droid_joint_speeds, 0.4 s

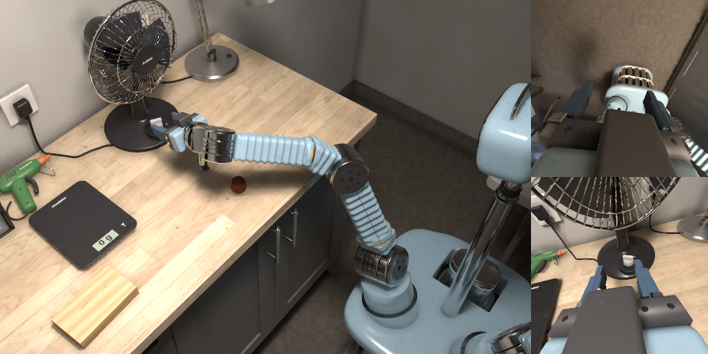R joints 0 1 -34 61 -73 66 59, 288 -748 1030, -10 -93 -37, -99 11 0, 52. L joints -23 12 2 62 -20 113 18, 425 202 932, 0 0 -100, 0 -100 0, 94. Torso joints 236. Camera 899 99 2006, -49 -42 -76, -64 76 -1

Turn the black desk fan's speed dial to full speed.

done
